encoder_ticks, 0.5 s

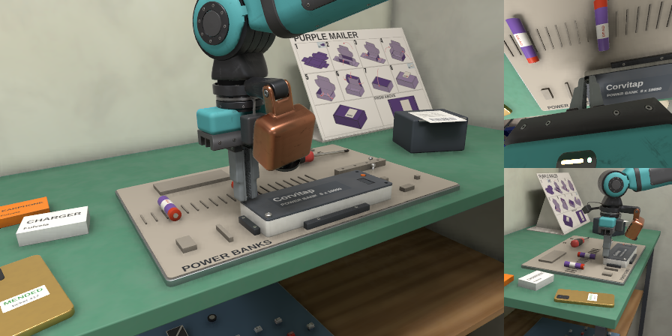R joints -24 -13 118 0 74 -157, 476 183 902, 0 0 -100, 1 -100 0, 7. Camera 25 431 1106, 82 -47 -32, -51 -86 -5
1778,1902,3395,2049,2895,262,7

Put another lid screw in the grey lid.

1778,1903,3395,2050,2894,1039,0
